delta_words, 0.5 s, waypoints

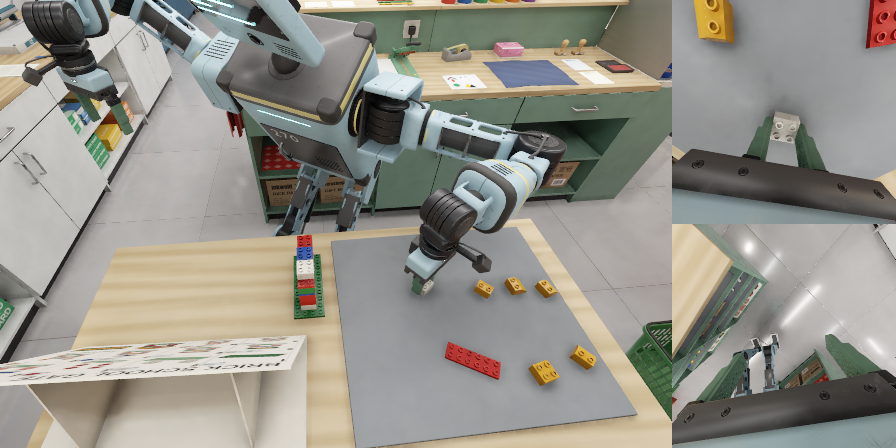R -534 405 702, 0 100 0, -87 0 49, 110. L 190 600 384, 0 100 0, -73 0 -69, 31. Base. Camera 625, 0 73 68, 100 0 0

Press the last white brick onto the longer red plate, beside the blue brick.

R tipaway 0 L left 1 up 25 tipaway 0 close 30 B500500500
